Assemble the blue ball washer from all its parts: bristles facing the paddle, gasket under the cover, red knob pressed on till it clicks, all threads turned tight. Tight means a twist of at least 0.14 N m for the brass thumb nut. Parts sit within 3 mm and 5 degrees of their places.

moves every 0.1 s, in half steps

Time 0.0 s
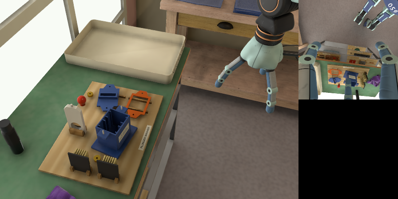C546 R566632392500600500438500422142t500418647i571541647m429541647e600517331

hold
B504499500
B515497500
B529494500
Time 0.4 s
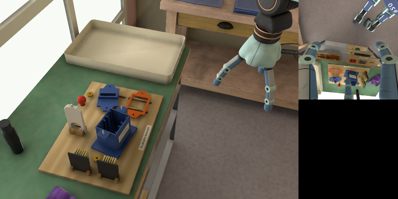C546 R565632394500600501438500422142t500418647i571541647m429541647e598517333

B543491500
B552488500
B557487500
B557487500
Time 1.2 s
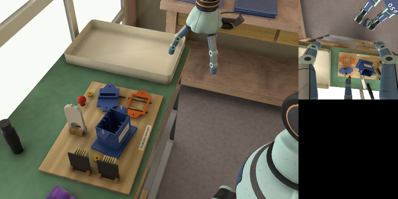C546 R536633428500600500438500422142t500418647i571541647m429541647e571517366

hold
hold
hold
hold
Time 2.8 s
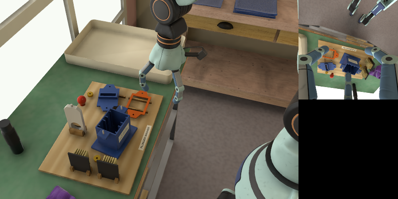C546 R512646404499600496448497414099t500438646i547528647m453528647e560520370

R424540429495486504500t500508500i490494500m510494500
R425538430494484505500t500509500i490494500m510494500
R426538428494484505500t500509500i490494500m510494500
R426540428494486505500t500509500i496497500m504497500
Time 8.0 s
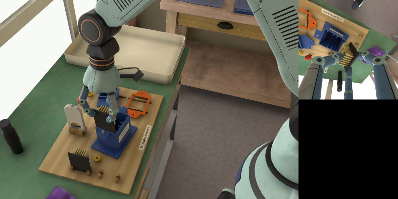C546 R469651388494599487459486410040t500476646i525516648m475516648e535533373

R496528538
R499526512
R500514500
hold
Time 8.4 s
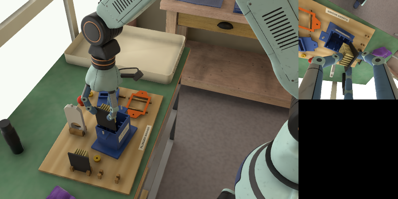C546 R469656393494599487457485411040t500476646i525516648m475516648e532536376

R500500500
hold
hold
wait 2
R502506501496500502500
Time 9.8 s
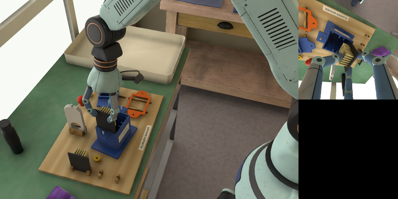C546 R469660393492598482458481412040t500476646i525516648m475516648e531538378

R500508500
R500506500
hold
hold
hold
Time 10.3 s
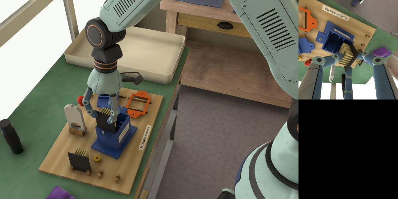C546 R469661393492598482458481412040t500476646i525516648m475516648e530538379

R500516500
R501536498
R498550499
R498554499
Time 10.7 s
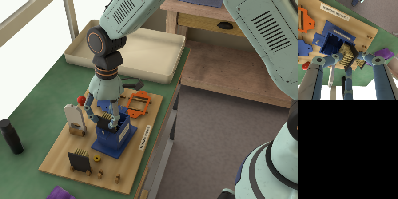C546 R469666393492598482458481412040t500476646i525516648m475516648e527542380

R498544499
R500530500
R501514498
hold
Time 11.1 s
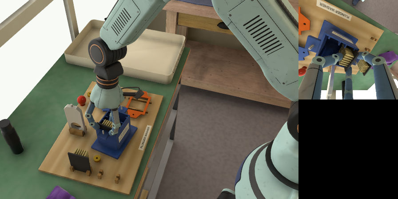C546 R469674393492598482458481412040t500476646i525516647m475516648e524545381

Rt500498501
hold
Rt500498501
R499502502i499498499m502498499
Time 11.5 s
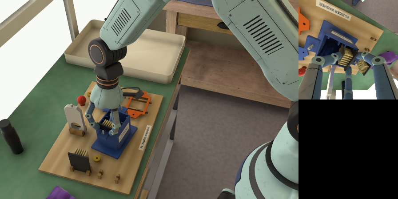C546 R469674393492598482458481412041t500473647i525515647m475515648e524545381

Rt500501500i499500500m501500500
Rt500500499i501501500m498501500
R500500500t500498499i503502500m496502500
R500496500t500496499i505503500m494503500
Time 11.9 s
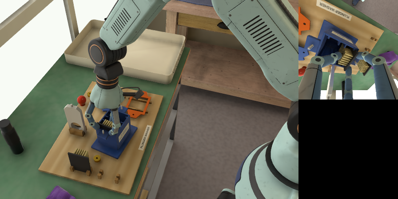C546 R469675393492598482458481412043t500472647i525516647m474516647e524545381

R500486500t500490500i510505500m493504500
R498476496t500492500i506502500m495502500
R481466478500496500500i503500500m498501499
R463464456503490500500
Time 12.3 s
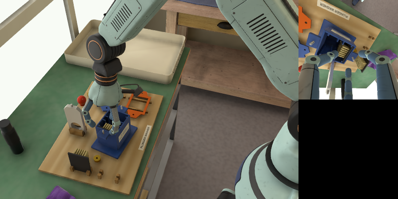C546 R467670391492598482459481411059t500463647i533519647m468519647e525543379

R446476439506486499500
R438492430506484499500
R437506431504484498500m500499500
R446516439504488498500
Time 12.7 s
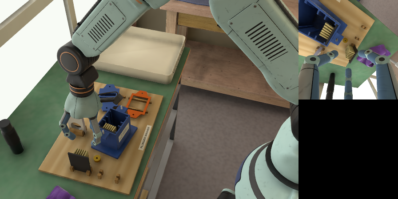C546 R456667379495599485468484407059t500463647i533519647m468519647e519546371

R465522460503492500500
R485524483
R498516496
R500504500
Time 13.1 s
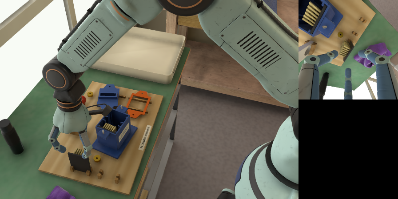C546 R450671371496599487472486405059t500463647i533519647m468518647e515550369

hold
hold
hold
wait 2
R500510500
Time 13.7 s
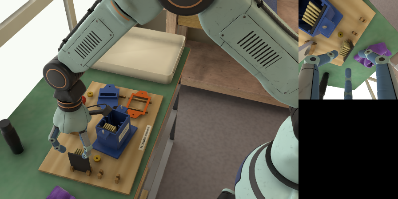C546 R450671371496599487472486405059t500463647i533519647m468518647e515550369

R500520497
R500532497
R499540494500498500500
R499536494
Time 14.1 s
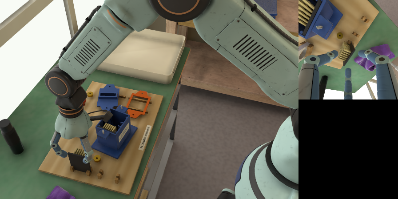C546 R450677371496599487472486405059t500463647i533519647m468518647e512553369

R500526497500500500500
R500512500
R500504500
hold
hold
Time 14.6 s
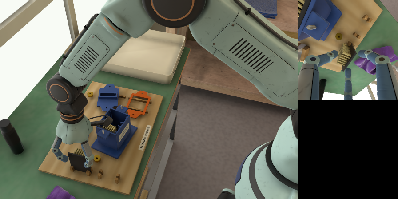C546 R450681370496599487473486405059t500463647i533519647m468518647e511556369

Rt500506501i496498501m503498501
hold
Rt500507500i495498500m504498500
Rt500508499i494497499m505497500
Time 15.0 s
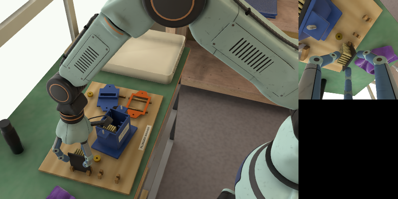C546 R450681370496599487473486405048t500470647i528517648m472516647e511556369

Ri494497499m505497500
Ri495497499m505497499
Rt500504499i495497499m505497499
Rt500506499i495496499m506497499
Rt500508498
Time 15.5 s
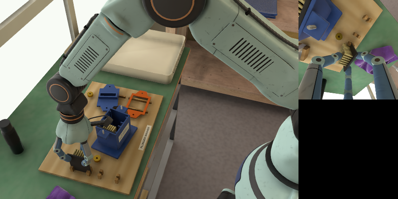C546 R450681370496599487473486405039t500474647i524514647m476514647e511556369

Rt500509498i495496499m506496498
Rt500509497i495495498m507495497
Rt500509497i494493498m506494498
R500498500
R500488500
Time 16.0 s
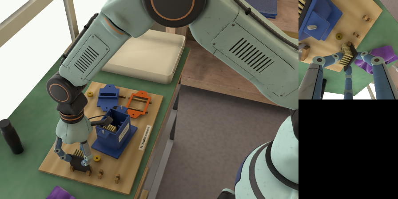C546 R450681370496599487473486405038t500475647i524514648m476515648e511555369

R500476500
R500464500500504500500
R500454500500514497500
R502442501502536494500
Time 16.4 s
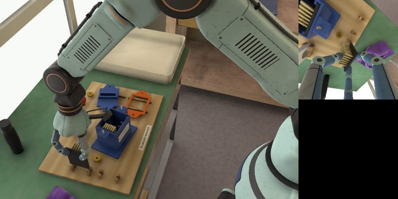C546 R450672370496599487465487407038t500475647i524514648m477515648e514551369

R505436504503558490500
R507438508504572488500
R507444510504580488500
R511450516505582491500
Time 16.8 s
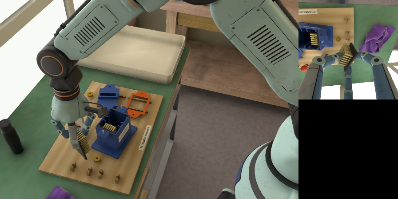C546 R451661372498600491425493434038t500475647i524514648m477515648e519544367

R513456520506582492500
R517462523506582492500
R519468527506582492500
R521474531506584492500
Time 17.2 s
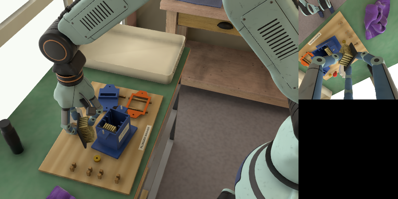C546 R455651378500600497400500498038t500475647i524514648m477515648e525539367

R521480531506582495500
R523486533508582496500
R526492535508582496500
R526496535508582499500
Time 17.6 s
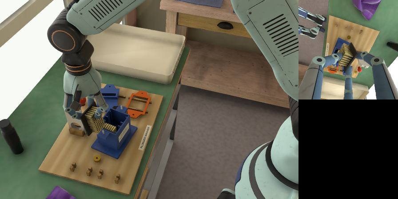C546 R461649386502600501418501557038t500475647i524514648m477515648e528536368

R526498535508582499500
R528500536508582499500
R526502538510582500500
R527502541510582503500
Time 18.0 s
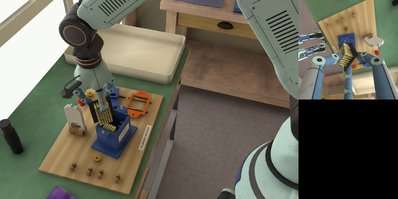C546 R466649394504600506466496594038t500475647i524514648m477515648e531535370

R530502543510582503500
R533504546512582504500
R533510546512578504500
R528520539509566505500
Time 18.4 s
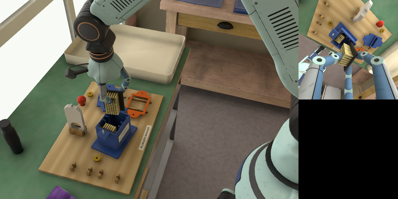C546 R473651404506599511524488596038t500475647i524514648m477515648e533534373

R519530527508552503500
R510530513506530502500
R502524504502512501500
R500512500
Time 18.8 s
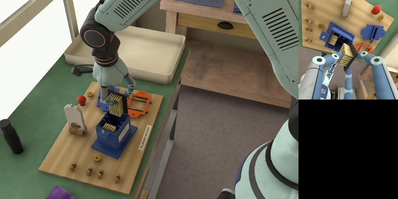C546 R476656407507599512543486589038t500475647i524514648m477515648e532536375

R500504500
hold
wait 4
R498504499502502501500
R500508497503502502500
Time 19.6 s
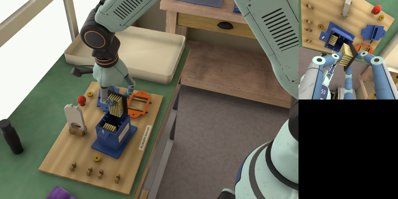C546 R475657407506599512543486589038t500475647i524514648m477515648e531536375

R500506497
hold
R500502500
R500504500
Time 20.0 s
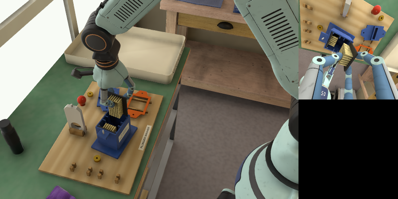C546 R475658406506599513544486589038t500475647i524514648m477515648e531536375

R500508500
R500508500
R500510500
R500508500
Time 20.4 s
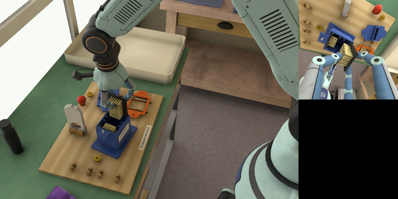C546 R475659406506599513544486589038t500475647i524514648m477515648e530537375

R500506500
hold
hold
hold
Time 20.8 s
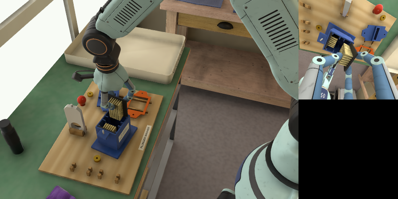C546 R475661406506599513544486589038t500475647i524514648m477515648e530538376

R500516500
R500534500
R499550502
R500554503
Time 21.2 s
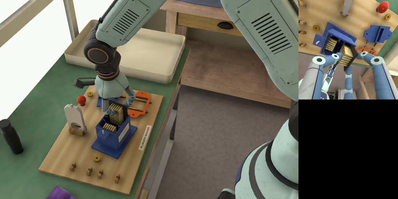C546 R475667406506599513544486589038t500475647i524514648m477515648e526541377

R502544501
R500528500
R500512500
hold
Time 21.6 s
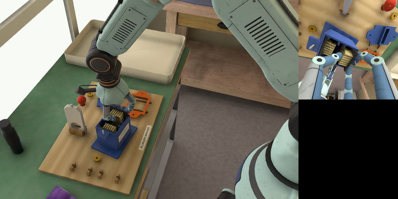C546 R475674407506599513544486589038t500475647i524514648m477515648e523545378

Rt500501499m503497499
Ri495495498m504495498
R500500500i497497499m503496499
Rt500502500i499500500m501499500
Rt500501500i501501500m499501500
Rt500499500i503502500m497502500
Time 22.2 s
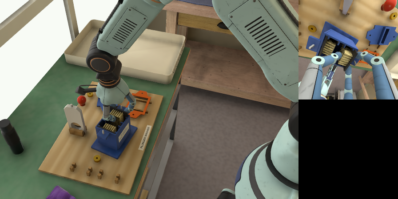C546 R475674407506599513544486589040t500472648i524515648m476515648e523545378

Rt500496500i505503500m495503500
Rt500484499i514508499m486508499
Rt500474499i522512499m477513499
Rt500476499i520511499m480511499
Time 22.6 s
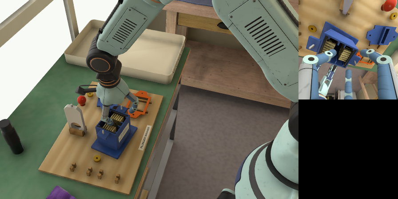C546 R475674407506599513544486589076t500456647i541524647m459524647e523545378

hold
Rt500488499
Rt500492500
Rt500494500
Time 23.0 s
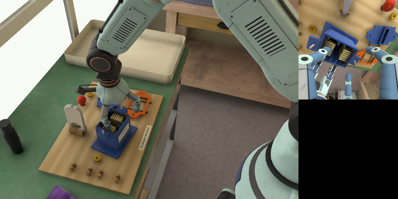C546 R475674407506599513544486589098t500442646i549529647m451529647e523544379

hold
R500500500
R500498500t500498500
R500488500
R502478501500494500500t500503500
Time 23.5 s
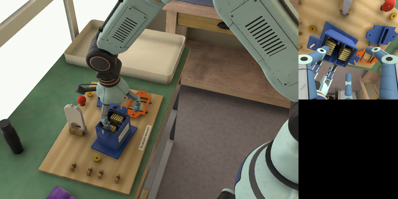C546 R475673407506599513544486589100t500439646i549529647m451529647e524544378

R506470512498472496500t500504500
R512468527495446494500
R518480542492424491500
R522494550492408491500
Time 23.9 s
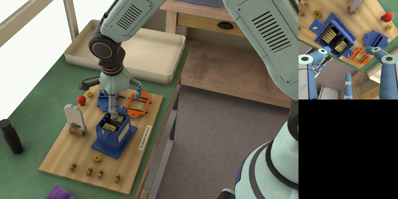C546 R477667410505599512516487598098t500443646i549529647m451529647e528541380

R522502550492400491500
R522506547492396491500
R520506546492394491500
R522504544492394494500
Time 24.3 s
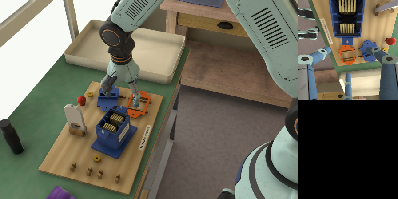C546 R482668421504600509444495583098t500443646i549529647m451529647e530541386

R520506543494394495500
R518508542494394495500
R520510540494394495500
R520514540495394496500
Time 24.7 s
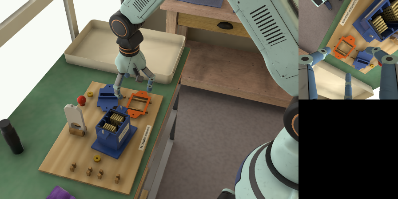C546 R486669430502600506402501518098t500443646i549529647m451529647e532543391

R518520539495396496500
R516526538494396498500
R516536535496396499500
R514542531497398500500
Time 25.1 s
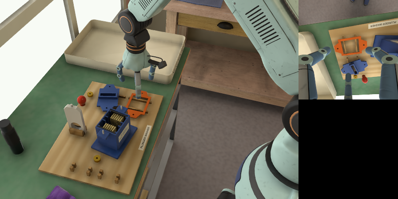C546 R490674439500600502418501443098t500443646i549529647m451529647e533548398

R509546522499414502500
R506544512499430502500
R504534505499452502500
R500524503500472500500
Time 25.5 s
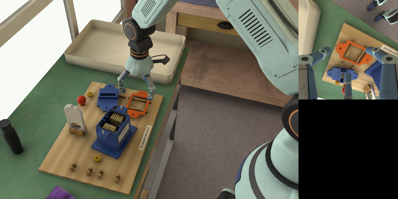C546 R492684443499600500468499405098t500443646i549529647m451529647e531554403

R500512500500488500500
hold
hold
hold
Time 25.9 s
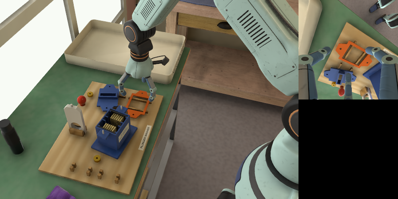C546 R492686443499600500473500404098t500443646i549529647m451529647e530555403

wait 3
R500508500t500498500i502501500m498501500
R500520500
R502534501501500498500t500498500i502501500m498501500
R502540501
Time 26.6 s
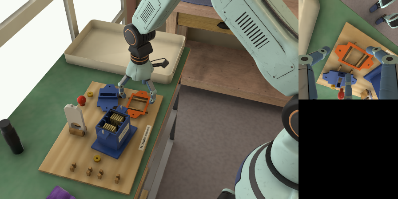C546 R492690443499600500473500404101t500441646i551529647m449530647e529558405

R500534500
R500524500
R500514500
hold
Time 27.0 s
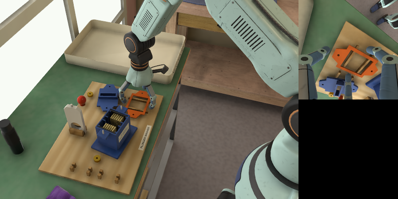C546 R493696443500600500473500404102t500441646i551530647m449530647e527562406

hold
hold
Ri494496500m506496500
hold
Ri494496500m506496500
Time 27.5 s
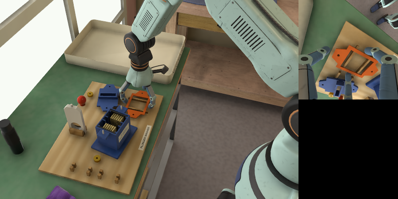C546 R492696443499600500473500404095t500441646i546527647m454527647e527562406

Ri495497500m505497500
hold
Ri497499500m503498500
Ri495499500m505498500
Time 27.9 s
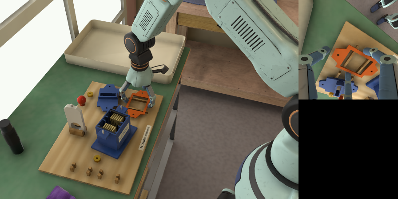C546 R492696443499600500473500404091t500441646i544525647m456525647e527562406

Ri494499499m507498499
Ri493499499
Rm507499499
Ri493499500m507500500
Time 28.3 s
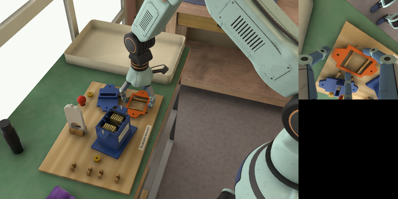C546 R492696443499600500473500404090t500441646i544525646m457524646e527562406

Ri492500500m507501500
R500498500
R500486500
R500470500
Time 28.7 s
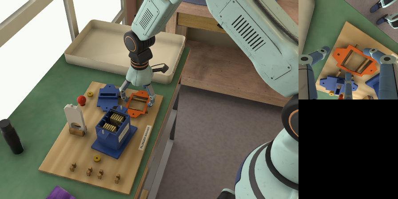C546 R492693443499600500473500404090t500441646i543526647m457526647e528561406

R500444497498502499500
R498420493498504499500
R494406485500506500500i496499500m504499500
R489402474500508500500i497499500m503499500
